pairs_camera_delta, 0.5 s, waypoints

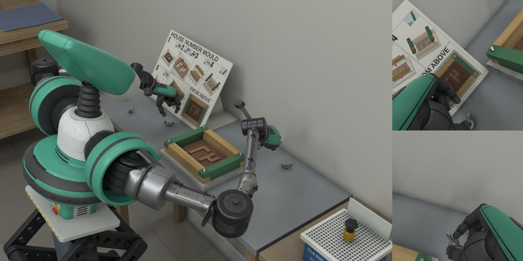R 213 49 1708, -21 54 82, 85 -31 42, 6, tips 17 31 124, 16 60 126, 7 45 64, -10 43 57, -22 42 52. L -101 -73 1970, 9 79 61, -94 27 -20, 20, tips 15 -22 124, 15 -71 125, 6 -43 74, -10 -40 66, -21 -39 59. Base. Camera 1089, 0 -84 -55

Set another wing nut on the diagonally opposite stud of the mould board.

R: position x=-51 y=-3 z=+24 rotation rx=+0.4 ry=-18.1 rz=-11.5 grip=-6 thumb thumb_x=+0 thumb_y=+5 thumb_z=-1 index index_x=+0 index_y=-5 index_z=-1 middle middle_x=+0 middle_y=+0 middle_z=+3 ring ring_x=+0 ring_y=-1 ring_z=+2 little little_x=+0 little_y=-1 little_z=+1 | L: position x=-8 y=+6 z=+24 rotation rx=-3.7 ry=-17.8 rz=-9.4 grip=-1 thumb thumb_x=+0 thumb_y=+0 thumb_z=+0 index index_x=+0 index_y=+0 index_z=+0 middle middle_x=+0 middle_y=+0 middle_z=+0 ring ring_x=+0 ring_y=+0 ring_z=+0 little little_x=+0 little_y=+0 little_z=+0 | base forward=+0 left=+0 turn_left=+0.0
